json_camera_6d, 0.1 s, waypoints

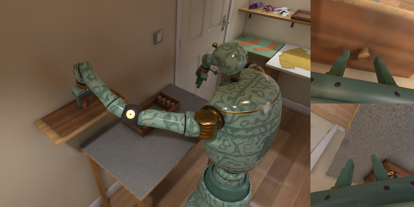R 308 -136 1693, -24 76 61, 5 63 -77, 39. L -357 -15 1186, -19 62 76, -68 48 -56, 55. Base. Camera 1106, -3 -78 -63
{"right": {"position": [0.308, -0.136, 1.693], "rotation": [0.969, 0.152, 0.193, 0.055, 0.634, -0.772], "gripper": 0.039}, "left": {"position": [-0.357, -0.015, 1.186], "rotation": [0.711, 0.622, -0.328, -0.676, 0.476, -0.563], "gripper": 0.055}, "base": [0.000, 0.000, 0.000]}

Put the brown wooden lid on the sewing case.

{"right": {"position": [0.309, -0.137, 1.693], "rotation": [0.970, 0.157, 0.187, 0.046, 0.634, -0.772], "gripper": 0.039}, "left": {"position": [-0.367, 0.000, 1.205], "rotation": [0.710, 0.626, -0.323, -0.677, 0.479, -0.560], "gripper": 0.050}, "base": [0.000, 0.000, 0.000]}
